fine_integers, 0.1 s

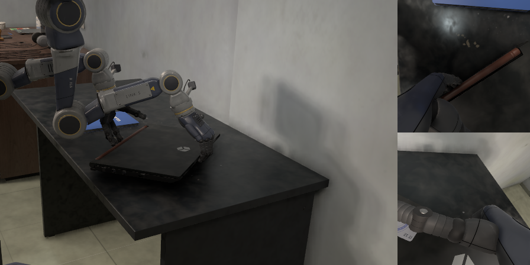R 232 -563 28, 14 14 -98, -15 -97 -17, 41, tips 120 4 50, 20 64 127, 4 57 125, -12 60 123, -26 72 109. L 251 -349 70, -2 -83 -56, -3 -56 83, 96, tips 15 12 123, 22 -113 121, 4 -114 124, -13 -113 120, -28 -104 102. Camera -1060 -835 582, 92 19 -34, 22 -97 5
23151,-56324,2770,-29682,2482,-1977,4138,12018,419,5023,1977,6389,12665,356,5726,12544,-1178,6008,12251,-2603,7183,10908,25137,-34878,7025,21656,-460,-33,9600,1506,1220,12300,2162,-11262,12125,414,-11428,12380,-1253,-11287,11994,-2815,-10437,10222

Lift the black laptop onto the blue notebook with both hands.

23280,-55367,3935,-29638,2652,-1892,2631,12044,410,5035,2026,5069,12337,439,4708,12033,-1099,5068,11945,-2332,6247,10790,24809,-36658,9976,20804,-408,6,9566,1501,1195,12310,2059,-9304,12728,314,-8922,12832,-1252,-9700,12378,-2816,-10435,10223
